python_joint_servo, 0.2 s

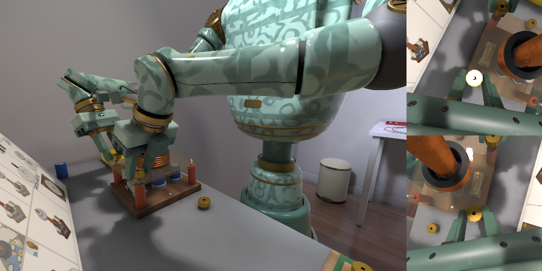R joints 42 17 -23 65 102 -131 -56, 489 -191 886, -24 41 -88, 86 50 0, 30. L joints 53 14 -71 81 78 -74 3, 475 -39 885, 12 -45 -89, -97 -25 -1, 30. Torso joints 406. Base. Camera 589 339 1046, -59 -77 -23, -79 61 -2
right.servo_j([0.733, 0.303, -0.402, 1.133, 1.782, -2.281, -0.969])
right.gripper.move(0.030)
left.servo_j([0.927, 0.249, -1.236, 1.412, 1.368, -1.295, 0.050])
left.gripper.move(0.030)
torso.move(0.406)
base.move(0.000, 0.000, 0.000)

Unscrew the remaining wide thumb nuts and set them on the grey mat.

right.servo_j([0.762, 0.294, -0.426, 1.099, 1.816, -2.334, -1.018])
right.gripper.move(0.027)
left.servo_j([0.918, 0.257, -1.240, 1.456, 1.305, -1.300, 0.185])
left.gripper.move(0.027)
